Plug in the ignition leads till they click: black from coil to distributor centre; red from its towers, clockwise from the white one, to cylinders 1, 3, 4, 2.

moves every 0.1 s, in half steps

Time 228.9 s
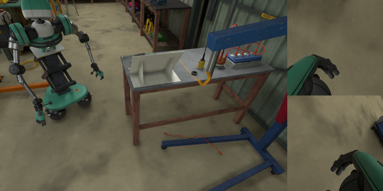C541 R265826523472595508544521413040t515519624i524575625m506575625r490540566l479539560e224711579 L362831719464586537410457511046t515484624i524422626m507423626r490460566l479461559e332704741

R498540499e480552495 L500540500e497542501
R500542500500500500500e482554496 L499542502e497544501
R498542499e482554498 L499542502e498544499
R499540502e482552498 L500540500500498500500e497542501
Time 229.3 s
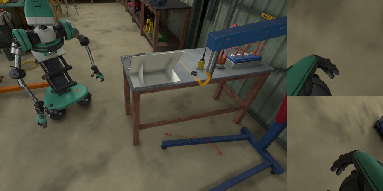C541 R264835523471595509544521413040t515519624i524575625m506575625r490540566l479539560e221723578 L362840720464586537410457511046t515484624i524422626m507423626r490460566l479461559e332713741

R500540500e484552497 L500540500e498544499
R500540500e484552497 L500538500e499542502
R500540500e484552499 L498540499e497542501
R500540500e485552499 L500540500e498544499
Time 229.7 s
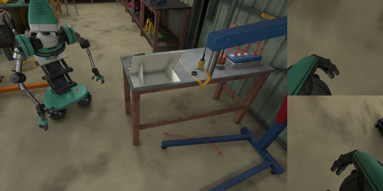C541 R265844523471595509544521413040t515519624i524575625m506575625r490540566l479539560e217734578 L362848720464586537410457511046t515484624i524422626m507423626r490460566l479461559e332722741

R501540498e488552498 L500542500e496544499
R498538499e485552499 L501540498e496542501
R500538500e485552499 L500538500e496542501
R503536499e487552500 L500538500e496540501
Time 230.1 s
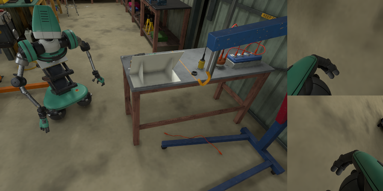C541 R265853523471595509544521413040t515519624i524575625m506575625r490540566l479539560e214745578 L362857720464586537410457511046t515484624i524422626m507423626r490460566l479461559e331731741

R501538498e489554502 L501540498e492544497
R501536496e488554504 L504538495e488544498
R504528495498500499500e484552503 L503532497e487540502
R504516495e482544504 L503522497499502497500e486530504
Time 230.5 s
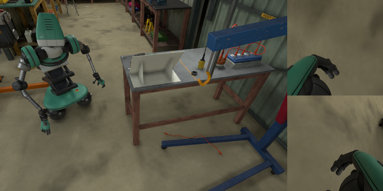C541 R265859522471595508544521413040t515519624i524575625m506575625r490540566l479539560e211756578 L363865719464586537410458511046t515484624i524422626m507423626r490460566l479461559e329741741

R504506495499500497500e490530509 L504512495e483520500
Re499512508 L503502497498500499500e486510497
R500498500
R499502502
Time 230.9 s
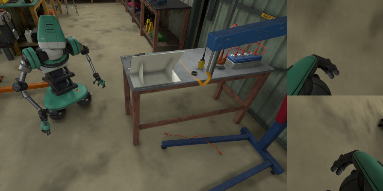C541 R266859521472596508544520413040t515519624i524575625m506575625r490540566l479539560e210760579 L363865718465586536410458511046t515484624i524422626m507423626r490460566l479461559e326743741

hold
L500502500
B501499501
B503497503
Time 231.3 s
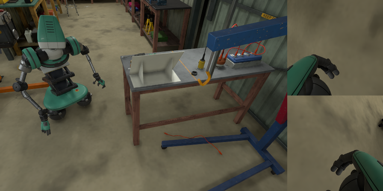C541 R266859521472596508544520413040t515519624i524575625m506575625r490540566l479539560e210760579 L363865718465586536410458511046t515484624i524422626m507423626r490460566l479461559e326743741

B506494506
B510491508
B514488511
B517485515
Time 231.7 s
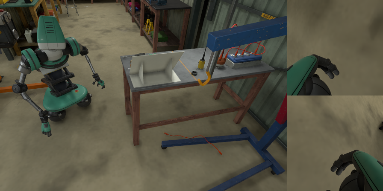C541 R270859515472596507547520414040t515519624i524575625m506575625r490540566l479539560e212760573 L362865715464586535410458509046t515484624i524422626m507423626r490460566l479461559e325743737

B520482518
B523480521
B526477523
B529474526
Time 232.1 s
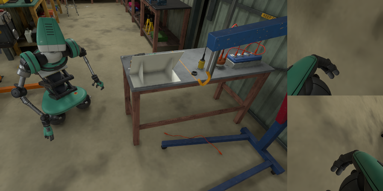C541 R281859503472596505552520417040t515519624i524575625m506575625r490540566l479539560e219760558 L360865708461586533409458503046t515484624i524422626m507423626r490460566l479461559e321743728

B532472528
B535470530
B538467532
B540465534
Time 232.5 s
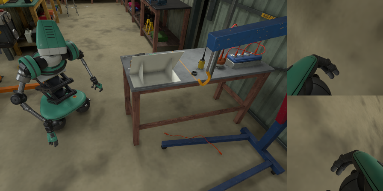C541 R297859485471596503560520422040t515519624i524575625m506575625r490540566l479539560e230760535 L357865697459586529409458495046t515484624i524422626m507423626r490460566l479461559e317743714

B542464536
B543463538
B545462540
B546460540
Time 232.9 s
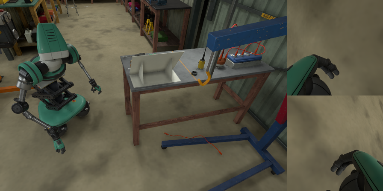C541 R320859467471596499568520430040t515519624i524575625m506575625r490540566l479539560e247760509 L355865684456586524410458484046t515484624i524422626m507423626r490460566l479461559e313743696

B547459541
B548459542
B549459542
B550458542
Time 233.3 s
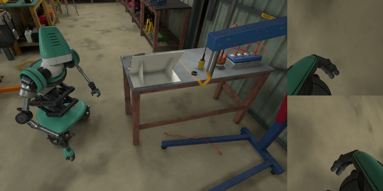C541 R347859449472596496576520439040t515519624i524575625m506575625r490540566l479539560e269760482 L355865669453586518413458473046t515484624i524422626m507423626r490460566l479461559e312743676

B550458543
B549458543
B548458542
B548459541
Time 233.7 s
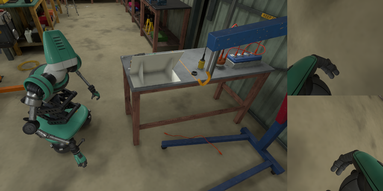C541 R376859435472596492583520449040t515519624i524575625m506575625r490540566l479539560e295760458 L356865653451586512417458463046t515484624i524422626m507423626r490460566l479461559e313743656

B547460540
B545461539
B544462539
B542464537
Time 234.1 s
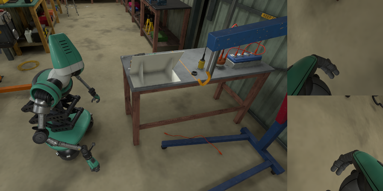C541 R405859425473596489589520459040t515519624i524575625m506575625r490540566l479539560e322760438 L359865640450586507422458453046t515484624i524422626m507423626r490460566l479461559e316743637

B540465535
B538467533
B536469531
B533471529
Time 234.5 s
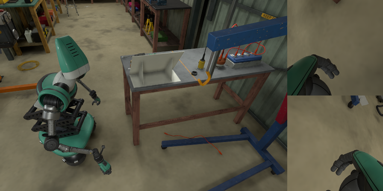C541 R429860419474596487592520467040t515519624i524575625m506575625r490540566l479539560e346760424 L363865629449586502427458446046t515484624i524422626m507423626r490460566l479461559e320743621

B530473527
B528476524
B525479521
B521481519
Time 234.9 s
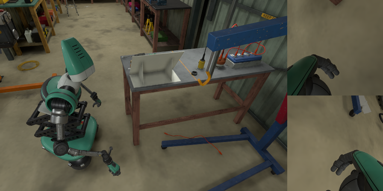C541 R447860417475596485594520474040t515519624i524575625m506575625r490540566l479539560e365760415 L367865621449586498431458441046t515484624i524422626m507423626r490460566l479461559e325743610

B518484516
B514487513
B511490510
B508493507
